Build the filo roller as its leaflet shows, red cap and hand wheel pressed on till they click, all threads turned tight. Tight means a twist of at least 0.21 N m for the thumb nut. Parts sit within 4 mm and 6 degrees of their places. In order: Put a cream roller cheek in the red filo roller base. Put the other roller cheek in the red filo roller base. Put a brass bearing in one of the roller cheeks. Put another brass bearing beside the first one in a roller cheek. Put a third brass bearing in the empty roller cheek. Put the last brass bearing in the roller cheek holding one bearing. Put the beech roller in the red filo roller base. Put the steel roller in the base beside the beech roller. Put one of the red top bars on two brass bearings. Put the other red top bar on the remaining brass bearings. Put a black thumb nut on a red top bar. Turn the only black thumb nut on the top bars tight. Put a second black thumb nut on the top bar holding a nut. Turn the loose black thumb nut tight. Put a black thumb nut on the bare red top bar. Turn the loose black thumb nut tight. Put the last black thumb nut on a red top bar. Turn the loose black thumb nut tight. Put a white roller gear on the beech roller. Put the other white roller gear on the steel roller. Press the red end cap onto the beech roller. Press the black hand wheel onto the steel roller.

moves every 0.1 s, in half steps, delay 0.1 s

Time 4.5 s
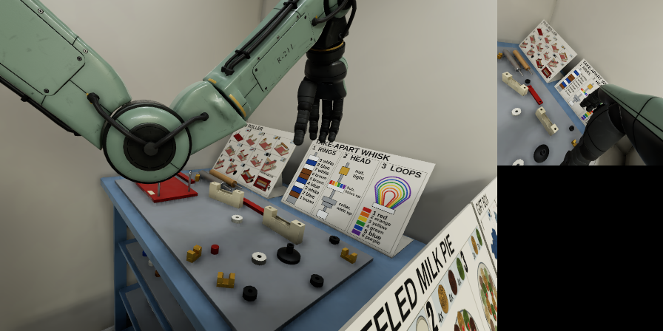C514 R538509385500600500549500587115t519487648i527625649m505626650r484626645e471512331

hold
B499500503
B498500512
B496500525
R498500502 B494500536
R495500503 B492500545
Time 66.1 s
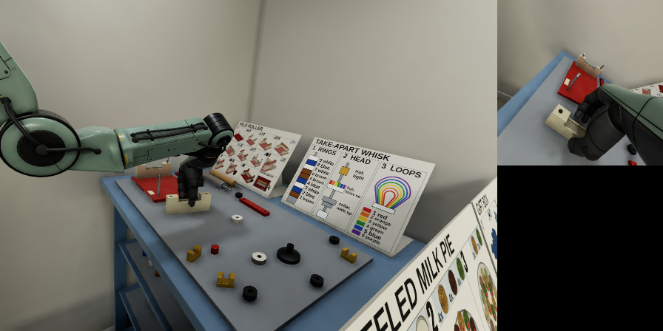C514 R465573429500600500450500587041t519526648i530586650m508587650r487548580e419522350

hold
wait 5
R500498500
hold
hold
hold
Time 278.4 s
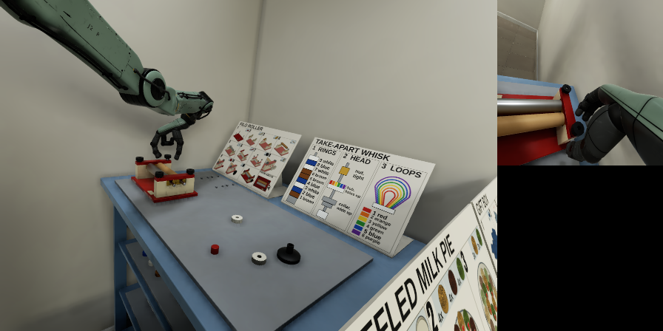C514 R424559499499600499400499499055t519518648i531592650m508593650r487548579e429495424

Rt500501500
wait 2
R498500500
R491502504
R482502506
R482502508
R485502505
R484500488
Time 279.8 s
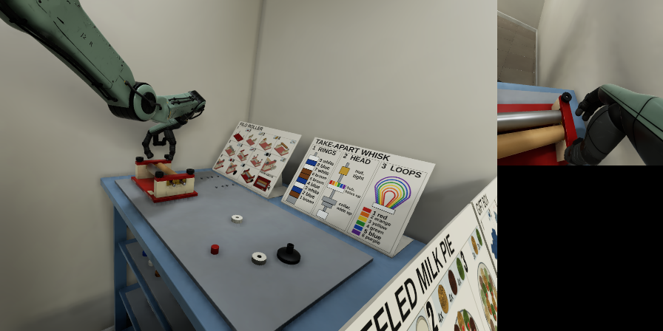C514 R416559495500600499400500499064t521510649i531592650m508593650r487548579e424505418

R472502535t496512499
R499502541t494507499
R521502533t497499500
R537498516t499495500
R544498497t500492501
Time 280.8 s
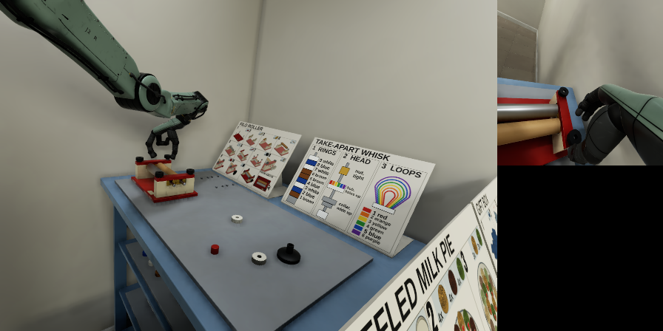C514 R419559498499600500400499499060t515513649i531592650m508593650r487548579e426500421

R452500496t505507500
R459500518t501510500
R475500531t497510500
R500500539t494508499
R521504535t492503499
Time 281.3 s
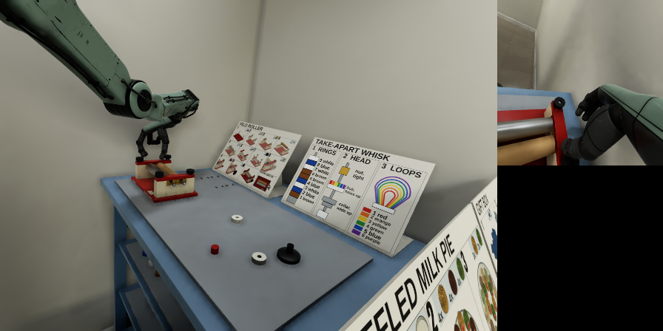C514 R410559499500600499400500499051t528522649i531592650m508593650r487548580e422499423

R538502521t491498500
R545502500t492493500
R543502481t495489501
R528502465t500488501
R505500458t505489502
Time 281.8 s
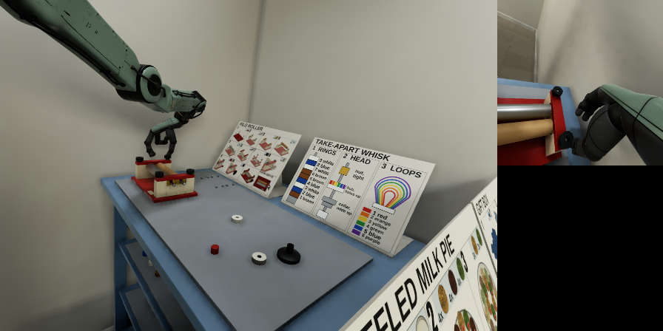C514 R417559502500600499400500499047t512526647i531592650m508593650r487548579e426493425

R480500459t509495501
R460500475t510501501
R452500494t509507501
R458502515t504513500
R470502532t499515500
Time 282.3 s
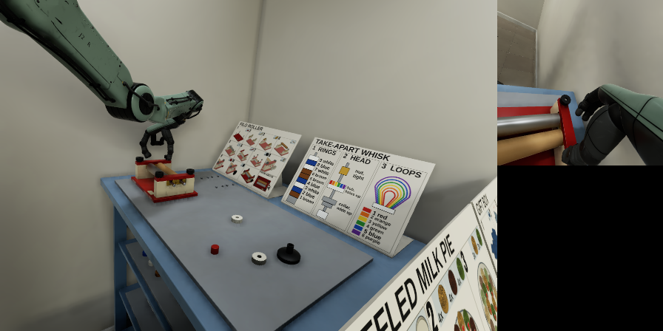C514 R414559495500600499400500499067t524507649i531592650m508593650r487548580e423505418

R495500542t494512499
R520502537t492506500
R539502519t493501500
R546500498t494497500
R541500480t496492500
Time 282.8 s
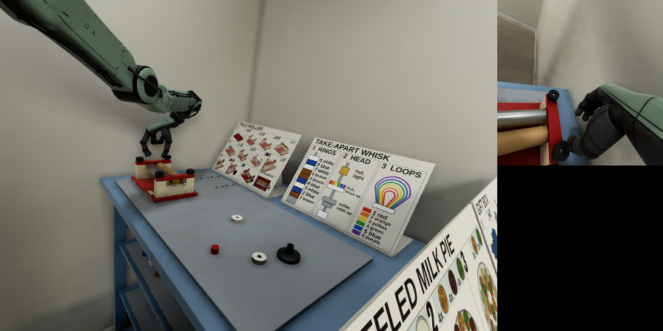C514 R413559503500600499400500499044t521530648i531592650m508593650r487548580e424492426

R528502467t501489501
R505502458t506488502
R483500457t511492502
R464500470t514500501
R453500490t513508501
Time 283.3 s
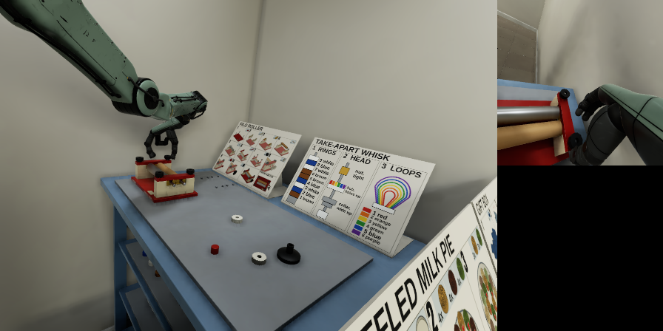C514 R418559497500600500400500499064t511509648i531592650m508593650r487548579e425502420

R456502515t507514500
R468502534t501515499
R495502540t496512499
R523502534t494505499
R539500517t494498500
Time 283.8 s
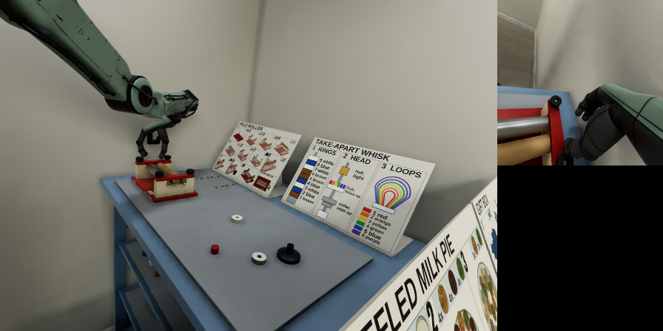C514 R410559501500600499400500499050t527524648i531592650m508593650r487548580e422498423

R545500500t492493501
R541502480t495487502
R530502466t500484502
R509502457t506485502
R485500456498502500500t511491502
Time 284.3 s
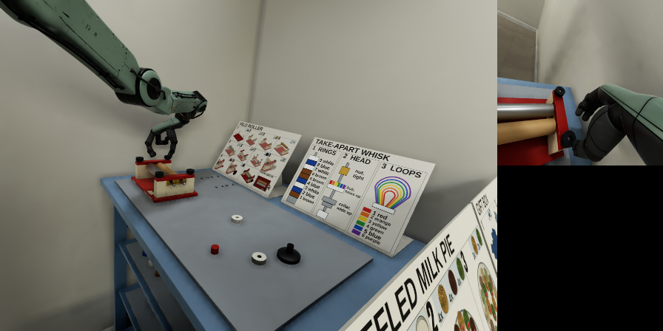C514 R418559501500600500400500498052t509522648i531592650m508593650r487548580e426496424

R461500471t511499501
R452500494t508505500
R457502517t505509500
R469502530t499512500
R485500521t495511500
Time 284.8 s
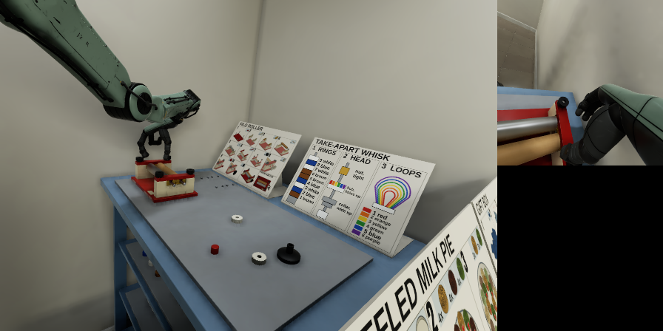C514 R410559497500600499400500500060t530514649i531592650m508593650r487548580e421503420

R498500508t493506500
Rt493503499
Rt495499500
Rt497498500
hold
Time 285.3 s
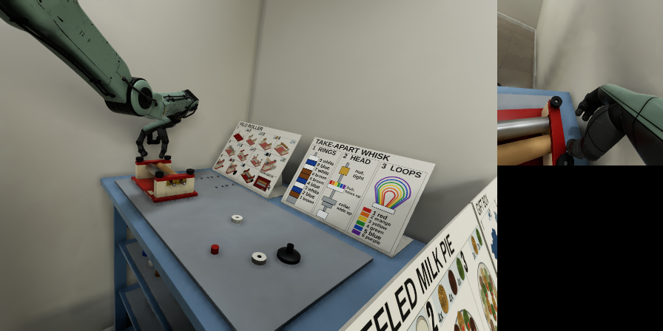C514 R409559499500600499400500499051t520522649i531592650m508593650r487548580e421501421

R504502509
R512502521t500499500
R522500523
R531500515t499496500
R538502504t499494500
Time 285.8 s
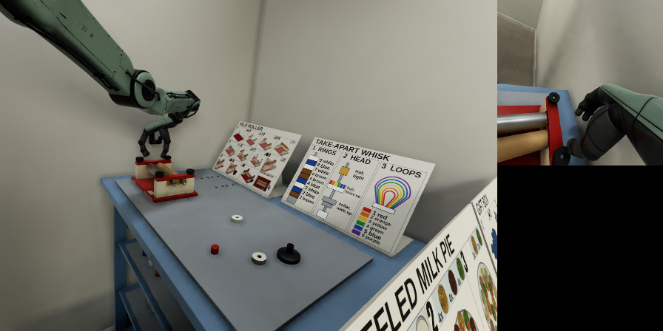C514 R411559502500600499400500499050t520524649i531592650m508593650r487548580e423495425

R541502493t501492500
R529502488t503491501
R514500491t506492501
Rt506495501
Rt506498500
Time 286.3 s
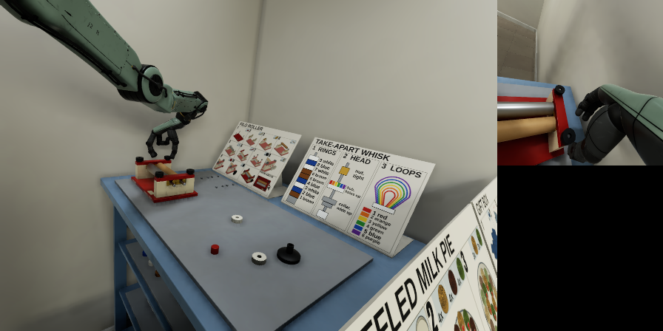C514 R419559502500600499400500499057t516517649i531592650m508593650r487548580e427492426

Rt504499500m500499500
R509500496t501501500i500496500m500496500
R521500488t499502500m500495500
R528498486502500500500i500496500m500495500
R527498488i500496500m500495500
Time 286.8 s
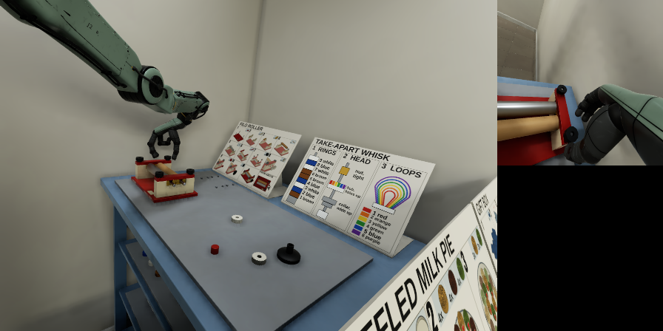C514 R421559501500600499400500499056t521514649i531590650m508590650r487548579e428494425

R518498492i500496500m500495500
Ri500496500m500495500
Ri500496500m500495500
Ri500496500m500495500
R500500500i500496500m500495500
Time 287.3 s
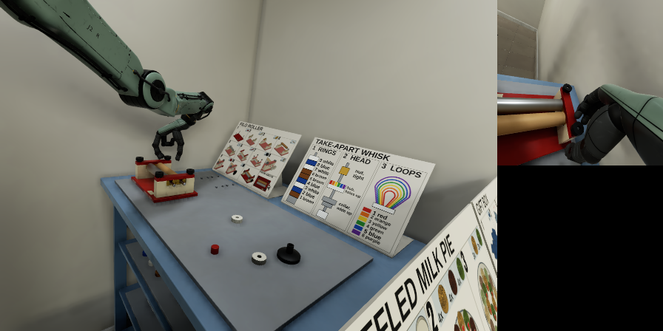C514 R424559499500600500400500499049t520515649i531584650m508582650r487548580e430496423

Ri500496500m500495500
Ri500496500m500495500
Ri500496500m500495500
Ri500496500m500495500
Ri500496500m500498500
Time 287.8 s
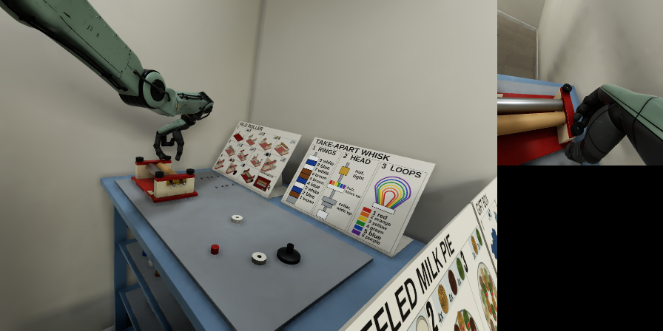C514 R424559499500600500400500499041t519515649i531577650m508574650r487548580e430495423

R502500500500514500500i500496500m500500499
R502500500500534500500i500496500
R500500498500544500500t500506500i499500500m500498499
R500500498500552500500t500510499i499499499m500496499r500500499
R502500500500560500500t501513499i499498499m500494498r500500496
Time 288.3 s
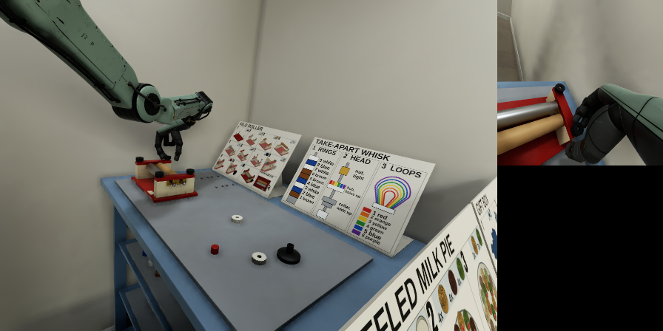C514 R424559499500600499403500525037t519518649i531573650m508574650r487548579e429505417

R502502500500564500500t501511499i499496499m500493498
R502502498500566500500t500509499i499495499m500492498r500500496
R502500498500566498500t500506499i500494499m499492498r500500497
R504502499500564498500i500495499m499492498r500500497
R505502497500564500500r500501497
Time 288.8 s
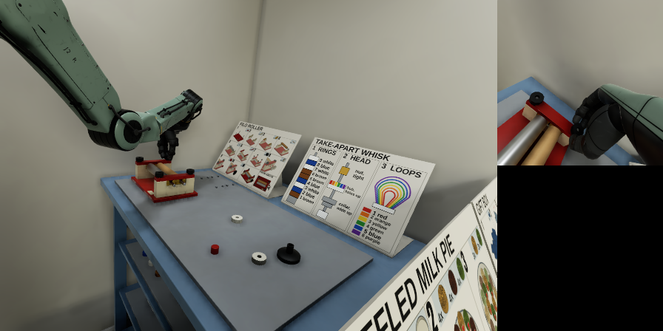C514 R424559499500600499435500576020t520531647i531570649m508571650r487548574e423521402

R505502497500564500500r500501497
R503502497500564498500t501503500r500501497
R503502497500562498500r500501497
R505502497500542498500
R505502495r500501498
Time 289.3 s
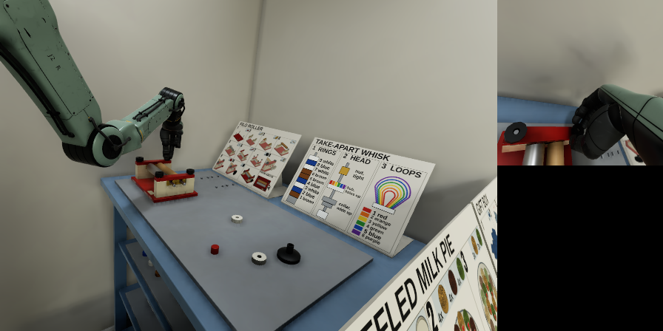C514 R424559500499600500487500599020t520532648i531569649m508571651r487550569e416530392

Rm500491496r500502499
hold
Rt501505499i499496499m499490496
Rt502517495i498491497m498485493r500499501
Rt503530490i497484494m498479489
Rt503529490m499478489
Rt503531489i496481493m499475488r500501499
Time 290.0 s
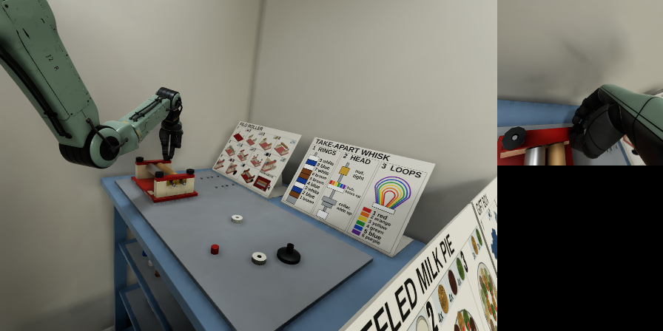C514 R424559500499600501490499600017t521534647i531568649m508571651r487551568e415531391

Rt502529490i496483494m497476489
R503502495498502500500t501525492i497485495m496479491
R505502495498520500500t501520494i498488496m498482492
R504504493498538500500t500514496i499491497m497485493
R504504493498548498500t501508498i499495498m498487494
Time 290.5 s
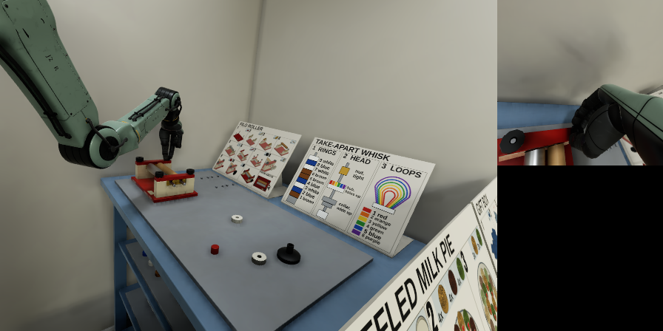C514 R424559500499600501497499600017t520533648i531567650m509570652r487552568e414531390

R505504495497548497500t501504499i499496498m500488495
R503504495496532499500t502502500i499497499m499489496
R504502493t502502500i499498500
Rt503506499i499497499m498487494
Rt502510498i499495498m499485493
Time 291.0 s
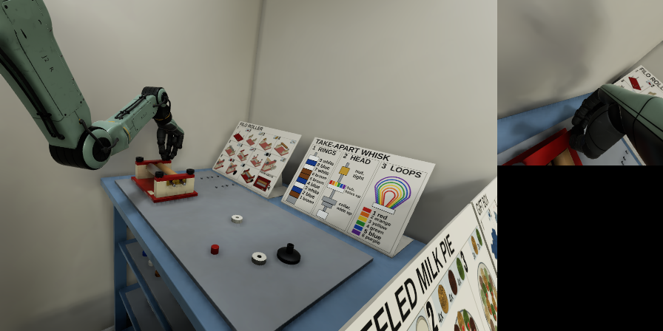C514 R424559500499600501528499596019t519532648i531567650m509571652r487552568e410532389

R504504493498504500500t502509498m499486494
R504504493498520500500m499485494
R504504491498538500500t502509498
R502504492496548499500
R502504492496550499500i499496499
